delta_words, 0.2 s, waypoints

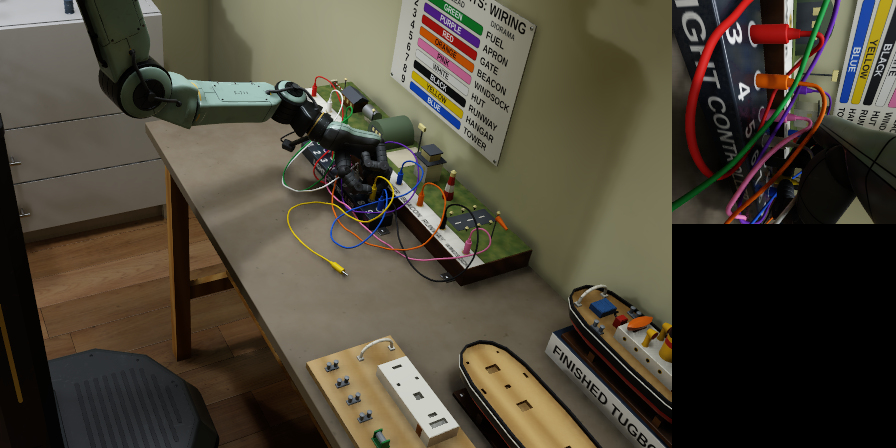R 172 865 1253, 41 57 -71, 88 -6 47, 0, tips 20 44 128, 24 67 132, 8 55 76, -13 52 67. Base. Camera 916, 6 60 79, 99 -10 0

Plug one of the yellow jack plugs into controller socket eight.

R left 3 down 7 near 1 tipaway 2 tipleft 1t505518490i504482488m500500500r500500500 B500500500
